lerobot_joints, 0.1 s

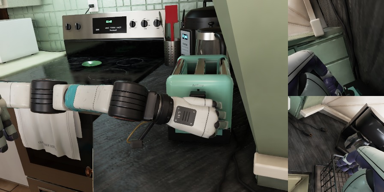R joints 112 20 -58 82 62 -108 51, 623 -50 216, 0 0 -100, 100 0 0, 93, tips 15 -10 122, 21 103 119, 4 105 123, -13 105 119, -28 101 98. L joints 95 19 -67 43 12 -60 -10, 865 312 65, 30 85 -44, -94 34 0, 0, tips 22 -45 80, 18 -50 119, 6 -36 87, -9 -31 78, -19 -32 71. Torso joints 239. Camera 936 -213 351, -39 84 -36, 92 39 -8
{"right_j1.pos": 111.8, "right_j2.pos": 19.5, "right_j3.pos": -57.7, "right_j4.pos": 82.0, "right_j5.pos": 61.7, "right_j6.pos": -107.5, "right_j7.pos": 51.1, "right_grip.pos": 100, "right_thumb_x.pos": 14.8, "right_thumb_y.pos": -9.7, "right_thumb_z.pos": 122.0, "right_index_x.pos": 21.3, "right_index_y.pos": 103.4, "right_index_z.pos": 119.1, "right_middle_x.pos": 3.9, "right_middle_y.pos": 105.1, "right_middle_z.pos": 122.9, "right_ring_x.pos": -12.6, "right_ring_y.pos": 105.4, "right_ring_z.pos": 119.5, "right_little_x.pos": -28.4, "right_little_y.pos": 101.5, "right_little_z.pos": 98.4, "left_j1.pos": 95.0, "left_j2.pos": 18.5, "left_j3.pos": -66.9, "left_j4.pos": 42.9, "left_j5.pos": 11.9, "left_j6.pos": -59.6, "left_j7.pos": -9.9, "left_grip.pos": 0, "left_thumb_x.pos": 21.7, "left_thumb_y.pos": -44.8, "left_thumb_z.pos": 79.9, "left_index_x.pos": 17.7, "left_index_y.pos": -49.7, "left_index_z.pos": 119.2, "left_middle_x.pos": 5.8, "left_middle_y.pos": -36.0, "left_middle_z.pos": 87.0, "left_ring_x.pos": -8.9, "left_ring_y.pos": -31.1, "left_ring_z.pos": 78.3, "left_little_x.pos": -19.4, "left_little_y.pos": -32.4, "left_little_z.pos": 70.7, "t1.pos": 239.2}

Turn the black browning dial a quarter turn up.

{"right_j1.pos": 111.8, "right_j2.pos": 19.5, "right_j3.pos": -57.7, "right_j4.pos": 82.0, "right_j5.pos": 61.7, "right_j6.pos": -107.5, "right_j7.pos": 51.1, "right_grip.pos": 100, "right_thumb_x.pos": 14.8, "right_thumb_y.pos": -9.7, "right_thumb_z.pos": 122.0, "right_index_x.pos": 21.3, "right_index_y.pos": 103.4, "right_index_z.pos": 119.1, "right_middle_x.pos": 3.9, "right_middle_y.pos": 105.1, "right_middle_z.pos": 122.9, "right_ring_x.pos": -12.6, "right_ring_y.pos": 105.3, "right_ring_z.pos": 119.5, "right_little_x.pos": -28.4, "right_little_y.pos": 101.5, "right_little_z.pos": 98.4, "left_j1.pos": 95.4, "left_j2.pos": 18.0, "left_j3.pos": -66.8, "left_j4.pos": 43.6, "left_j5.pos": 11.8, "left_j6.pos": -60.9, "left_j7.pos": -9.8, "left_grip.pos": 0, "left_thumb_x.pos": 21.7, "left_thumb_y.pos": -45.1, "left_thumb_z.pos": 80.4, "left_index_x.pos": 17.6, "left_index_y.pos": -49.6, "left_index_z.pos": 119.4, "left_middle_x.pos": 6.1, "left_middle_y.pos": -36.8, "left_middle_z.pos": 88.1, "left_ring_x.pos": -9.0, "left_ring_y.pos": -30.9, "left_ring_z.pos": 77.9, "left_little_x.pos": -18.6, "left_little_y.pos": -32.4, "left_little_z.pos": 71.0, "t1.pos": 239.2}
